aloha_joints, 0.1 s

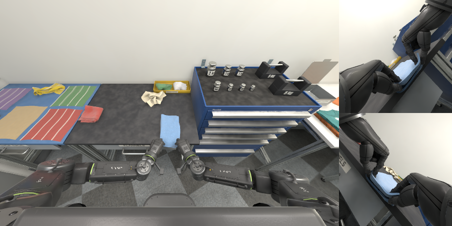R joints 24 40 -84 109 -52 -51 98, 417 -47 813, 54 22 -82, 76 31 58, 0, tips 13 31 106, 21 42 105, 6 46 107, -8 33 51, -17 33 46. L joints 33 39 -96 109 -50 -58 103, 416 39 814, 53 -21 -82, -76 31 -58, 0, tips 12 -32 105, 21 -41 105, 2 -43 106, -8 -34 52, -17 -33 47. Torso joints 782. Base. Head 0 50. Camera 128 -1 1448, 64 0 -77, 0 -100 0
[0.582, 0.678, -1.677, 1.894, -0.864, -1.014, 1.795, 0.00, 0.012, -0.032, 0.105, 0.021, -0.041, 0.105, 0.002, -0.043, 0.106, -0.008, -0.034, 0.052, -0.017, -0.033, 0.047, 0.414, 0.702, -1.469, 1.898, -0.907, -0.890, 1.709, 0.01, 0.013, 0.031, 0.106, 0.021, 0.042, 0.105, 0.006, 0.046, 0.107, -0.008, 0.033, 0.051, -0.017, 0.033, 0.046, 0.782, 0.000, 0.000, 0.000, -0.001, 0.874]

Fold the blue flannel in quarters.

[0.575, 0.680, -1.680, 1.896, -0.867, -1.019, 1.794, 0.00, 0.014, -0.052, 0.098, 0.017, -0.032, 0.101, 0.005, -0.033, 0.101, -0.008, -0.034, 0.050, -0.017, -0.033, 0.045, 0.408, 0.704, -1.471, 1.903, -0.909, -0.895, 1.707, 0.00, 0.015, 0.052, 0.098, 0.017, 0.032, 0.102, 0.004, 0.033, 0.101, -0.008, 0.033, 0.050, -0.017, 0.033, 0.045, 0.782, 0.000, 0.000, 0.000, 0.001, 0.874]
